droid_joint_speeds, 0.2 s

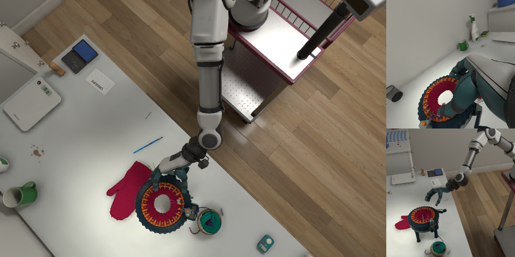R joints -4 45 34 90 70 -44 -2, 1025 194 253, 60 50 -62, 62 -79 -4, 76, tips 15 1 124, 21 92 126, 4 93 125, -12 94 122. Camera 937 216 1047, -13 -13 -98, -70 71 0

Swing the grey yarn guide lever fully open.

[-0.31, 0.34, -0.02, -0.74, 0.37, -0.25, -1.04, 0.20, 0.000, 0.000, 0.000, 0.000, 0.000, 0.000, 0.000, 0.000, 0.000, 0.000, 0.000, 0.000]
